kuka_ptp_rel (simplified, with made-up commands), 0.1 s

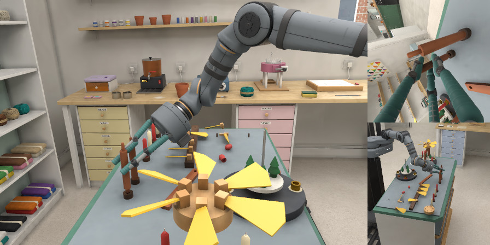R joints -52 58 71 76 67 64 83, 699 302 922, 35 77 -53, 27 -62 -73, 27. Torso joints 812. Base. Camera 196 715 1256, 56 -76 -33, -81 -58 -4

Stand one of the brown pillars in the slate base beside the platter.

PTP_REL {A1 0.56, A2 0.02, A3 -0.74, A4 0.94, A5 -2.30, A6 1.50, A7 -0.98}
GRIP(0.0)
